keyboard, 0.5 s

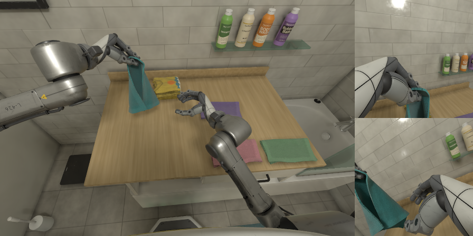R 20 454 423, -89 39 25, 19 -19 96, 46, tips 14 20 134, 25 82 135, 6 83 135, -11 83 131. L -141 308 494, 62 71 34, 9 36 -93, 0, tips 16 -39 136, 26 -53 135, 6 -53 136, -11 -51 132. Base. Head -5 52. Camera 1591, 2 79 61, 100 -2 0

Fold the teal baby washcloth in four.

R> a54 f22 s5 k8 q4 j8 x5 index 0 -2 0 middle 0 -3 0 ring 0 -2 0
